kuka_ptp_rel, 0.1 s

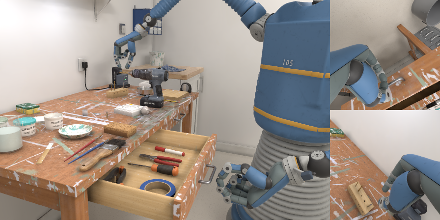R joints 146 32 -24 90 -5 -6 -12, 693 -748 304, 5 -4 -100, 90 -43 6, 7, tips 26 51 198, 29 99 200, 10 70 120, -18 65 106. L joints 31 61 105 105 -13 4 66, 636 211 28, 69 -71 14, -10 10 99, 0, tips 29 -63 176, 34 -85 178, 11 -70 110, -18 -66 98. Torso joints 216. Camera 1142 853 480, -41 -87 -27, -91 41 3

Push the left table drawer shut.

R: GRIP(7.6)
L: PTP_REL {A1 0.59, A2 -0.33, A3 -0.49, A4 -0.23, A5 0.18, A6 0.16, A7 0.01}
